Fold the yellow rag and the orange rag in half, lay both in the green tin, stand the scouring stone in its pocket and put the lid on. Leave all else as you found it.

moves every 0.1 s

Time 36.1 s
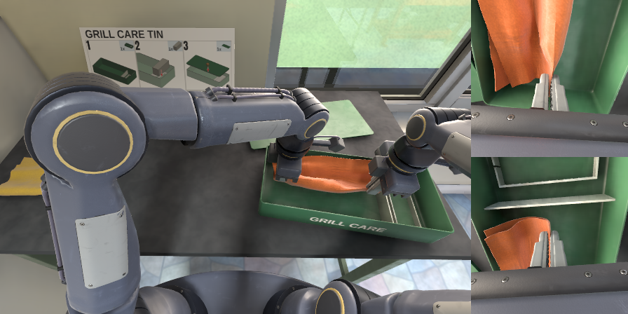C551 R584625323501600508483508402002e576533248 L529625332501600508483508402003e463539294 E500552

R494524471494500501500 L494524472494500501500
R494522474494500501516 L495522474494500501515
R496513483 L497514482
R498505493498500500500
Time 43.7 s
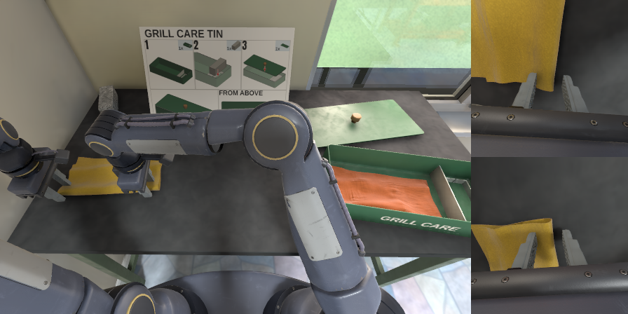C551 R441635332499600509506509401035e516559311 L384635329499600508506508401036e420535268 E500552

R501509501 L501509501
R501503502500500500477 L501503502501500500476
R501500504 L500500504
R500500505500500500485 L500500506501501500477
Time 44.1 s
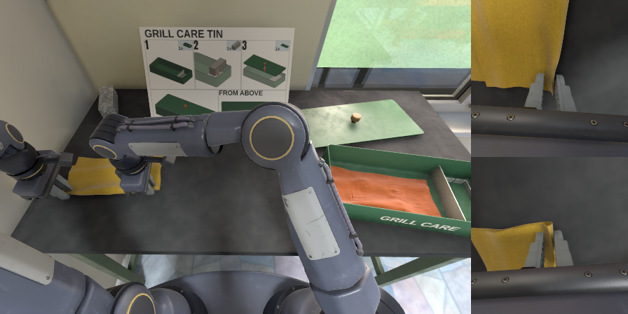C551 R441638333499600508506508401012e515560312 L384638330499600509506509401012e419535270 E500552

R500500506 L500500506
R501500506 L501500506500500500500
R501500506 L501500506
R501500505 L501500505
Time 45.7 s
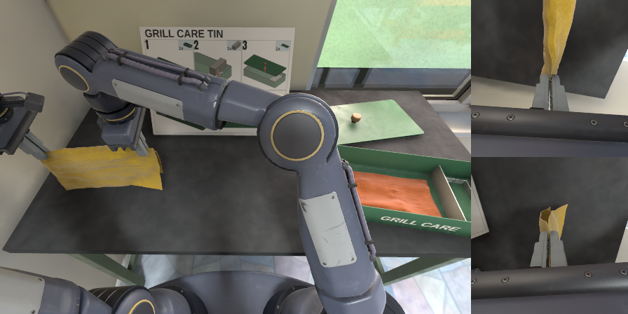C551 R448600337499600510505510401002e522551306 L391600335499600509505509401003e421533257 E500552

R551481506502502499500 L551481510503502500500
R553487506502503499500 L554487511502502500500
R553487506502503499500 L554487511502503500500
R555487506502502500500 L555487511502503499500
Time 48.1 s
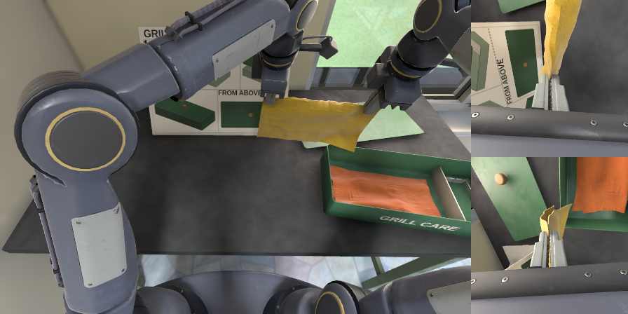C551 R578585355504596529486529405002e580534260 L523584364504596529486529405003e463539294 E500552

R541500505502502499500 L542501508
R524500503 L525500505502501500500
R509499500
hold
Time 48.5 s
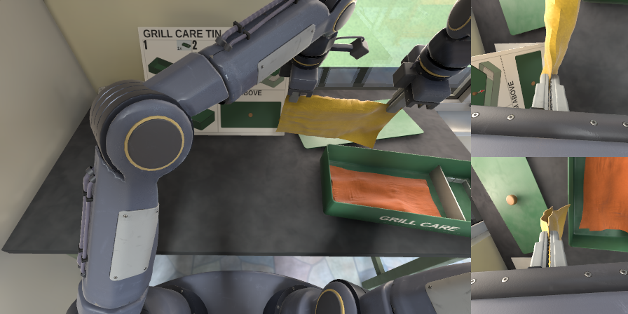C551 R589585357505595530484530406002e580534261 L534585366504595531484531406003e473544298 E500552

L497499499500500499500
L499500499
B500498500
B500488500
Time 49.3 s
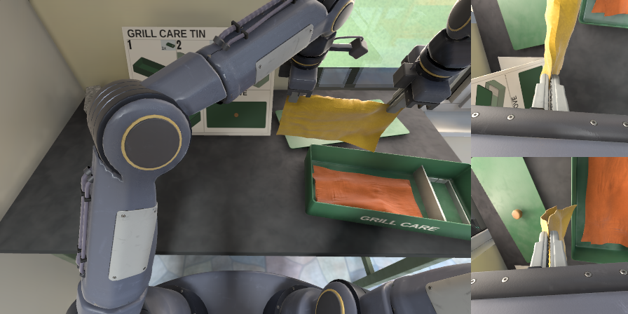C551 R590585357505595530484531406002e580534261 L534585366505595531484531406003e473544298 E500552

R500499499 B500439501
B500443501
B500453500
B500465499
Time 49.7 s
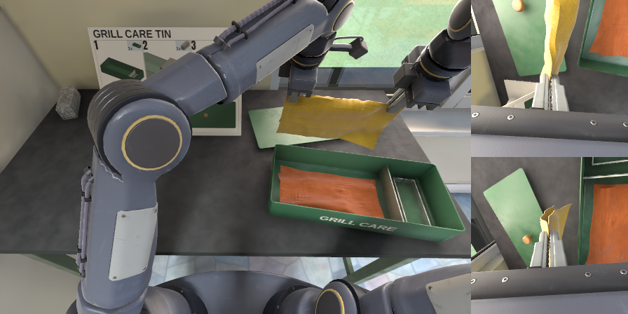C551 R589585357505595531484531406002e579534261 L534585366505595531484531406003e472544298 E500552

B500481500
hold
hold
hold
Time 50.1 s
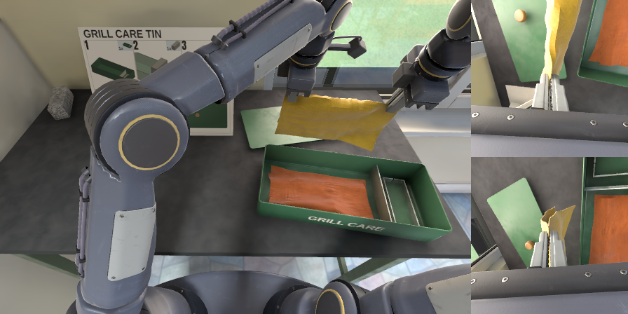C551 R589585357505595531484531406002e580534261 L534585366505595531484531406003e472543298 E500552

hold
hold
hold
hold
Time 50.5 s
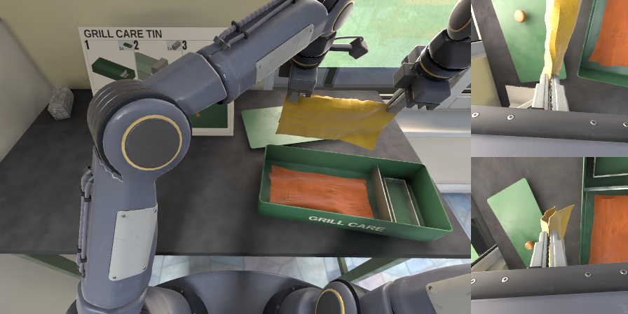C551 R589585357505595531484531406002e580534261 L534585366505595531484531406003e473544298 E500552

hold
R498515496499500500500 L498515497499500500500
R497532493498500500500 L498532493498500500500
R496541485496501500500 L496542485496501501500
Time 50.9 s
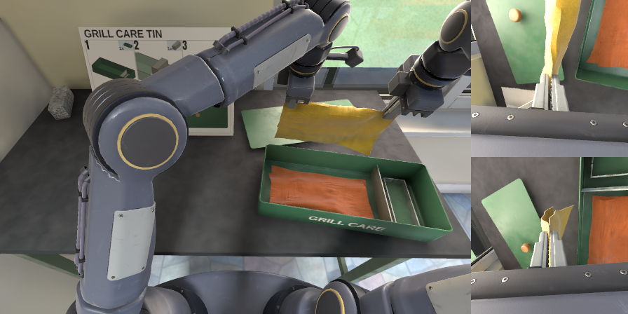C551 R589592356505596529484530406002e580534260 L534592365505596529484530406003e471543298 E500552

R495539476495501501500 L495540476495501501500
R493536465493500501500 L493536465493500501500
R492530458493500501500 L492530458493500501500
R491528457492500501500 L491528456492500501500
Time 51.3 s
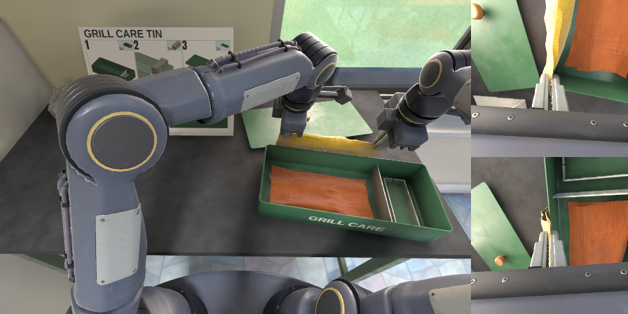C551 R587607343504598521483521404002e578533254 L532607353503598521483521404003e467540295 E500552

R491530457492500502500 L491530457492500501500
R492532460492500502500 L492532461492500501500
R493533461492500501500 L493533461492500501500
R493530465493500501500 L493530464493500501500
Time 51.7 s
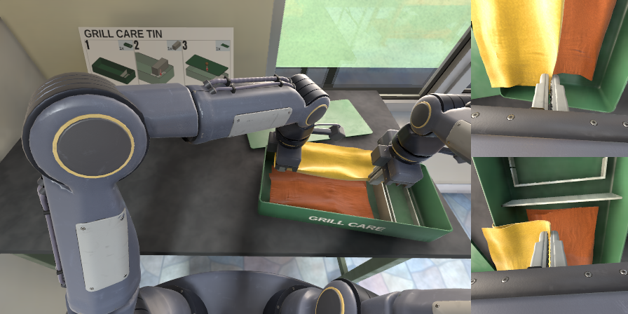C551 R584620327502599510483510402002e576533248 L529620336502599510483510402003e464538292 E500552

R493527468493500501500 L493527468493500501500e497501502
R494524471494500501500 L494524471494500501500e498502504
R495521475494500501516 L495522475494500501516e500502504
R496513483 L497513483
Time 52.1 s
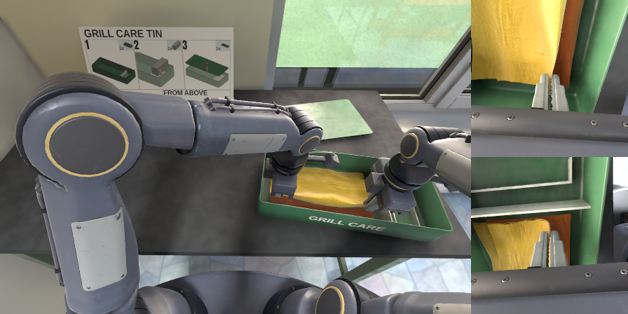C551 R582630315500600502483502401002e575533247 L527630325500600502483502401003e463538293 E500552

L498505493
hold
hold
hold
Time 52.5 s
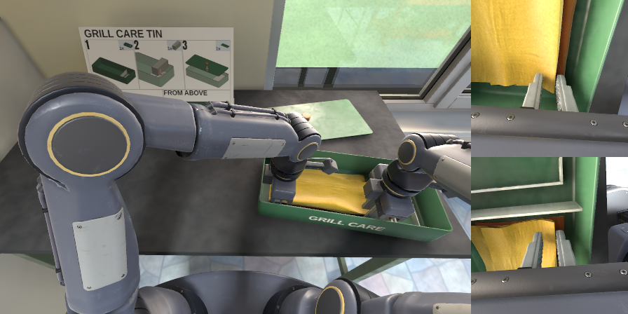C551 R582632314500600500483500401018e575533246 L527632323500600500483500401019e463538293 E500552

hold
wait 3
L498499499
hold
hold
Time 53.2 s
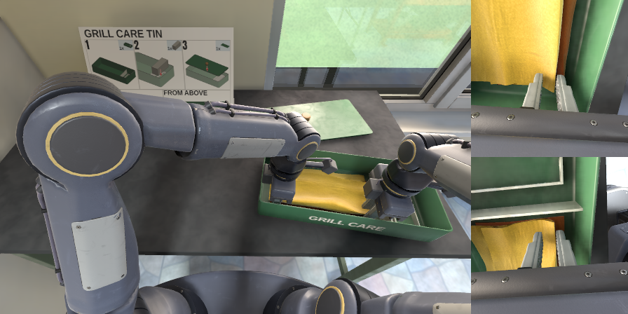C551 R582632314500600500483500401018e575533247 L526632323500600500483500401019e463538293 E500552

hold
R500481499 L499481499
R500462499 L498461499
R501447499 L496446500
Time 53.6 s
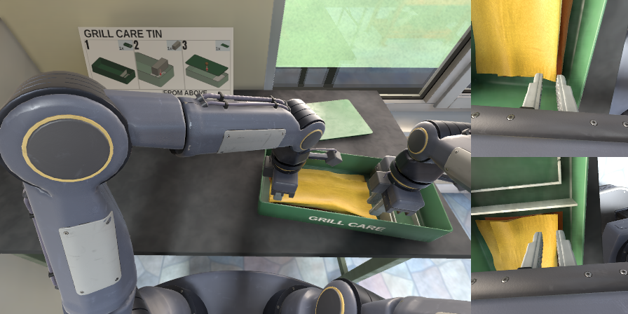C551 R582622313500600500483500401018e574533243 L526622323500600500483501401019e461537290 E500552

R504446500500501500540 L491446503500501500540
R514454501501505502540 L477458510501505502540
R525466502502510504540 L461475517503509504540
R535477503503514505540 L450489522504511505540
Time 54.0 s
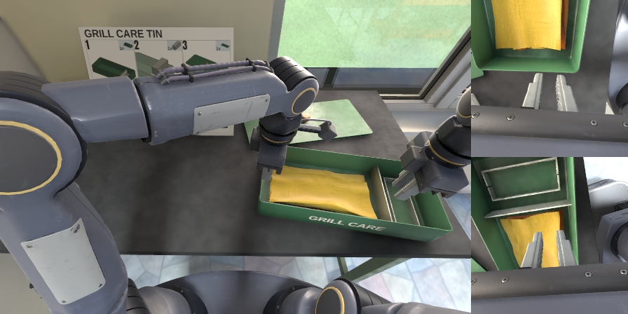C551 R589605314497600503474502404022e572533238 L515607328497600503475502403024e453534286 E500552

R541483504504516506540 L445496525504511505540
R544487504504516506531 L446500525504511505540
R546487505504517506500 L446500524505511505500
R546487505504517506500 L445500524505512506500
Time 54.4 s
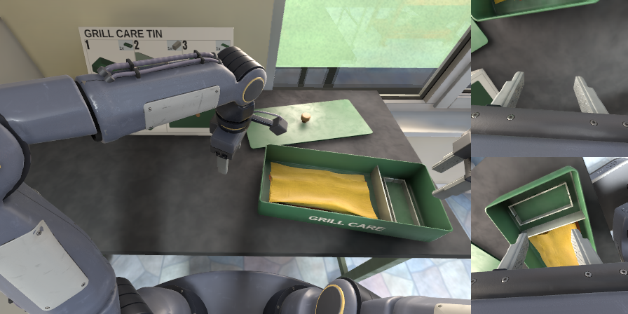C551 R608600317489599510452503412060e573532243 L493607338492599510459506409071e442533282 E500552

R547487504504517506500 L444500525504512506500
R546487504504517506500 L445500525504511505500
R546487505505517506500 L444499525505511505500
R545486505505517506500 L445499524505512505500
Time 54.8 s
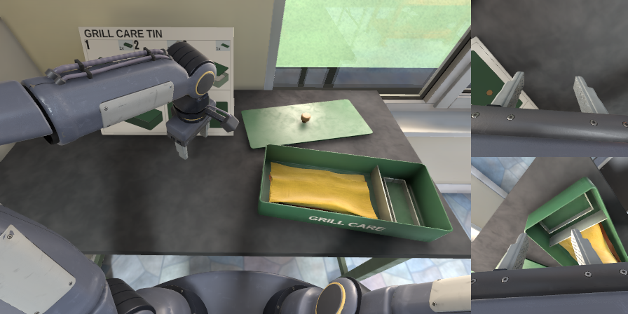C551 R626594319483597519432503426060e578533254 L471607349487598518445508417071e433533278 E500552

R545487504504516506500 L447499524504511505500
R543488504504515506500 L445499525504511505500
R536490503503513505500 L445499525505512505500
R521493501502508502500 L445499525505512505500
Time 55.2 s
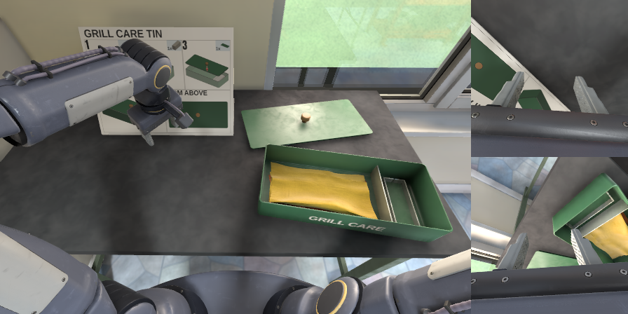C551 R643590321480594527419500441060e585537265 L449607359484595526431508428071e428533274 E500552

L445499525505511505500
L446499525504511505500
L446499524504512505500
L447499524505512505500
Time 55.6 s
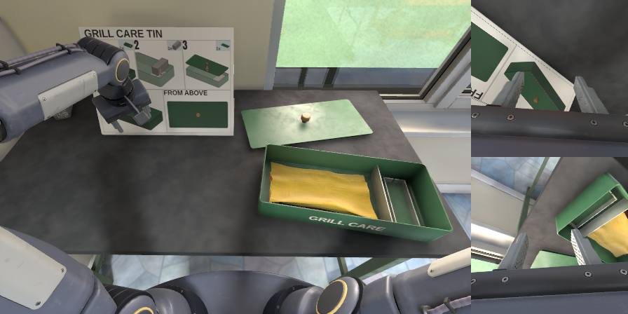C551 R644590321481594528418500442060e587537266 L427607370483592534420507441071e424534274 E500552

L445500525505511506500
L447499525505511506500
L447499525504512505500
L446499524505512505500
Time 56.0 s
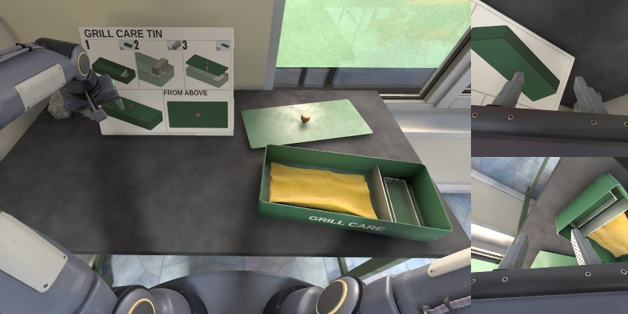C551 R644590321481594528418500442060e587537266 L405607380482589542411504455071e421537278 E500552

L448500523505511505500
R500499499 L452499522504510505500
L458499519503509504500
L475499511503506502500
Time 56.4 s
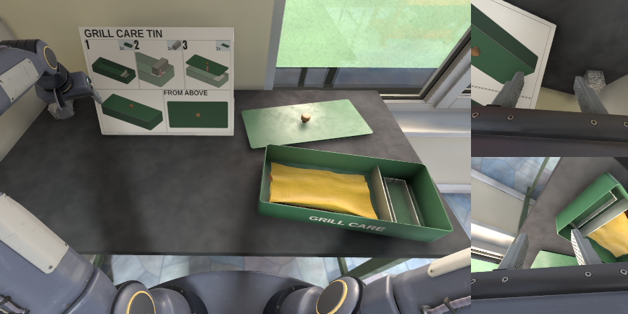C551 R644590321481594528418500442060e587537266 L386607389483586549405500467071e416541285 E500552

hold
L500498500
L501498499500500501500
hold
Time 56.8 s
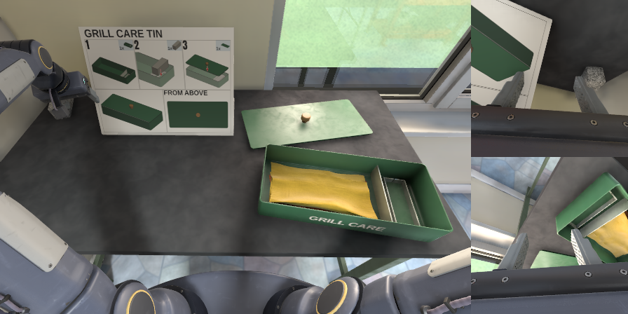C551 R644590321481594528418500442060e587537266 L385607389483585550405500468071e415542285 E500552

hold
L500500499
hold
R500499499
L501500500
hold
R500499499
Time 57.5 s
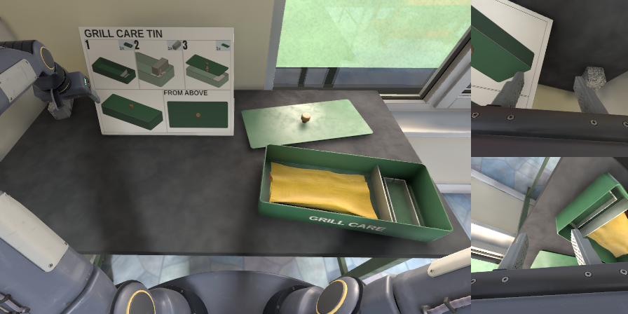C551 R644590321481594528418500442060e587537266 L386607389483585550405500468071e415542285 E500552

hold
hold
B500504500
B500515500
B500530500
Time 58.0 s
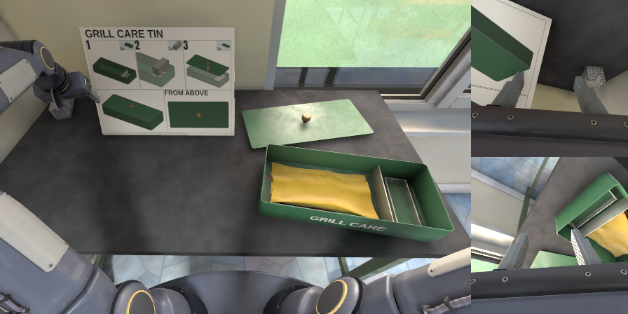C551 R644590321480594528418500442060e586537267 L385606389483585550405500468071e414542285 E500552

B501545500
B501555500
B501560500
B501560500
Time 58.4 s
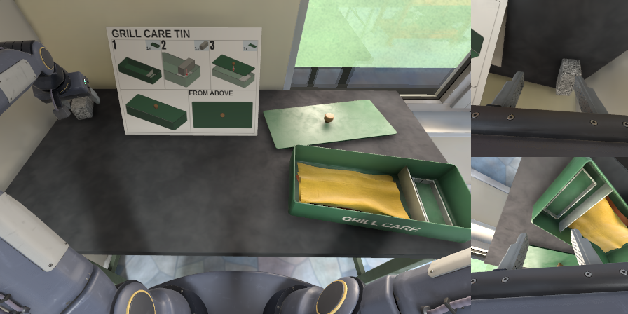C551 R644589321481594528419500442060e587537266 L386607389483585550405500468071e415542285 E500552

B501555500
B501546500
R501500499 B500532500
B500516500
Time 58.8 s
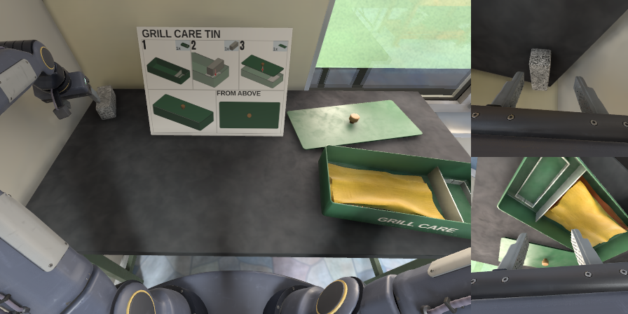C551 R644589321481594528418501442060e588537266 L386607389483585550405500468071e416542285 E500552

hold
hold
hold
hold
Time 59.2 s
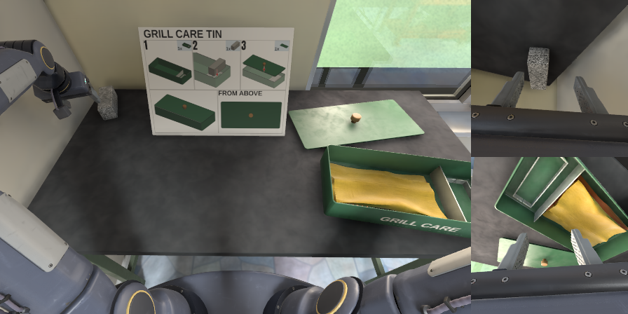C551 R644590321481594528418500442060e587537267 L386607389483585550405500468071e415542285 E500552

hold
hold
hold
L500501511
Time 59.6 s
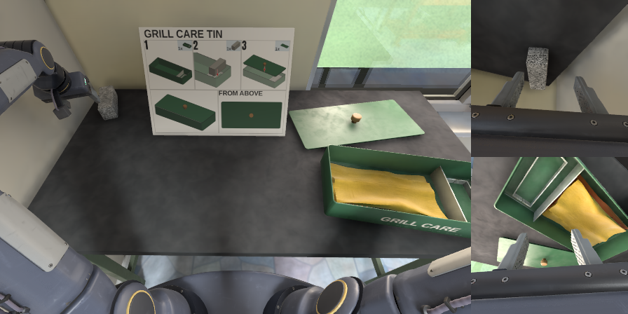C551 R644590321481594528418500442060e587537267 L386607390483585550405500468071e415542286 E500552

R500500499 L500504524
R500500500500500501500 L501506535
L501506536
L501505534
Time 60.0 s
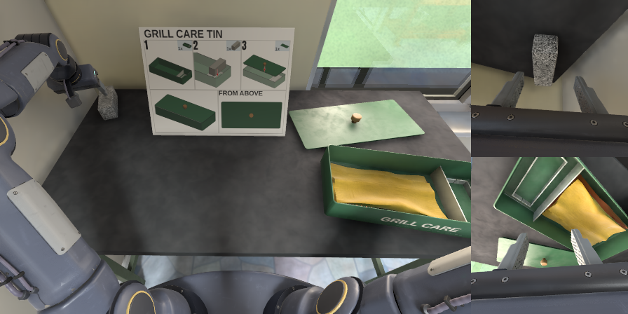C551 R644590321480594528418500442060e587538267 L386609403483585550405500468071e415548297 E500552

L501504527
L500502516
hold
hold
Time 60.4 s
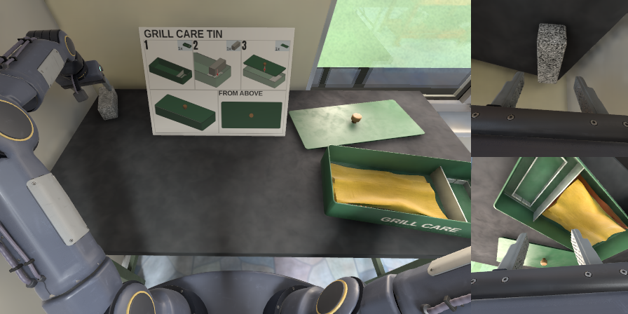C551 R644590321480594528418500442060e587538267 L386610409483585550405500468071e415553304 E500552

hold
L500499499
hold
L500498499
L499498499
hold
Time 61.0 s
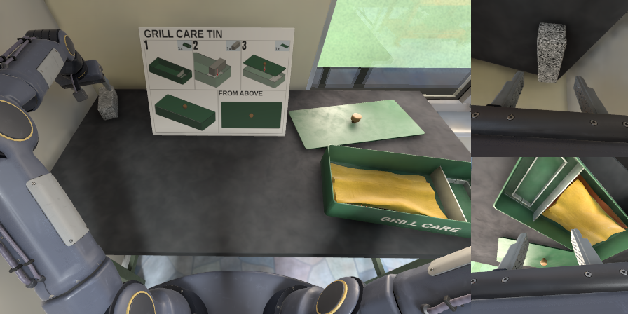C551 R644590321480594528418500442060e587538267 L386610409483585550405500468071e415553304 E500552

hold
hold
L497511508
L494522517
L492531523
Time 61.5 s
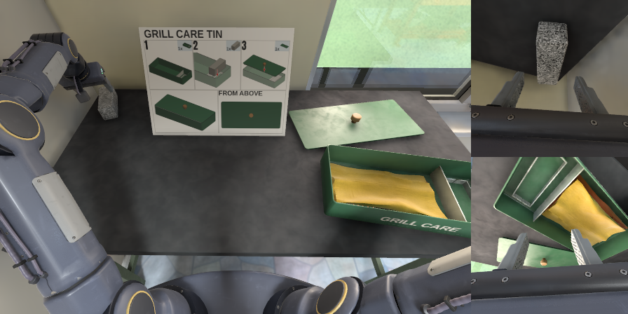C551 R644590321480594528418500442060e587538267 L385614413483585550405500468071e415556308 E500552

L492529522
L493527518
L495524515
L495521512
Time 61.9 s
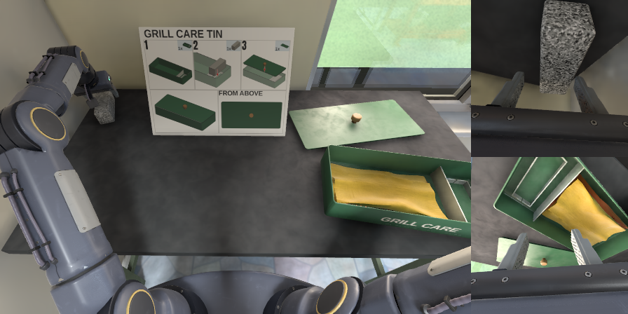C551 R644590321480594528418500442060e587538267 L382626421483585550405500468071e414567316 E500552

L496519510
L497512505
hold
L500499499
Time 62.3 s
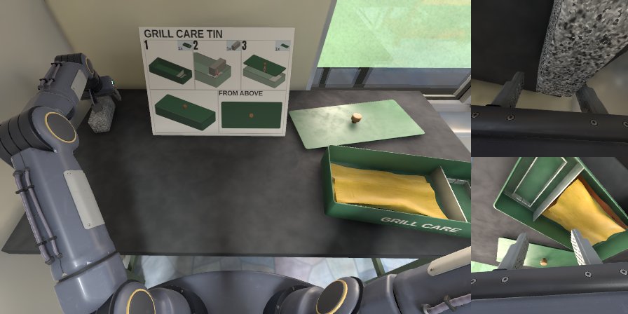C551 R644590321480594528418500442060e587538267 L381631423483585550405500468071e413572319 E500552

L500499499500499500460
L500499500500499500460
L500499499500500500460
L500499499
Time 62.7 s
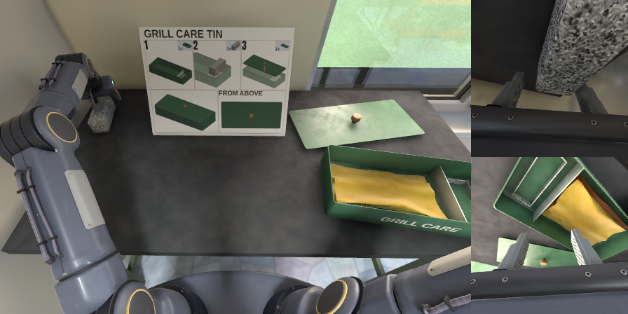C551 R644590321480594528418500442060e587538267 L381631424483585550405500468063e414572320 E500552

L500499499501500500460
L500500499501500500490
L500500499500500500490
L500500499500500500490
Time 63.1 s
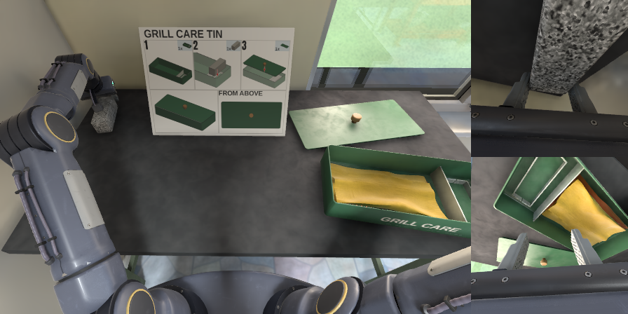C551 R644590321480594528418500442060e587538267 L381631424483585550405500468051e413571319 E500552

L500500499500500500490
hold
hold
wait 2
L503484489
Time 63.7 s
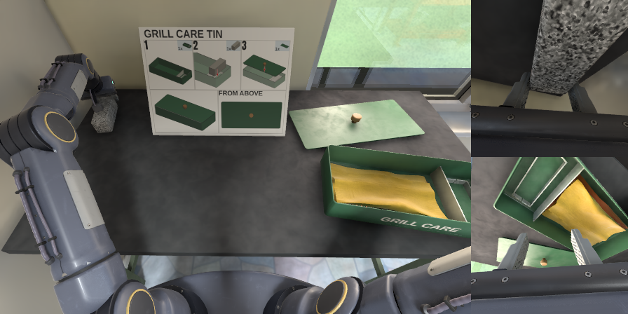C551 R644590321480594528418500442060e587538267 L381631423483585550405500468051e414571319 E500552

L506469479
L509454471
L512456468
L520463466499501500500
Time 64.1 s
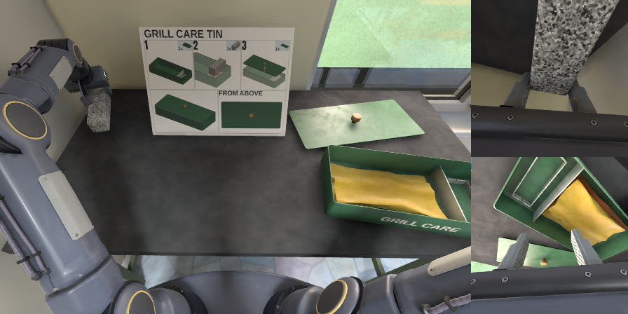C551 R644590321480594528418500442060e587538267 L386615412483584551405500468050e415557309 E500552

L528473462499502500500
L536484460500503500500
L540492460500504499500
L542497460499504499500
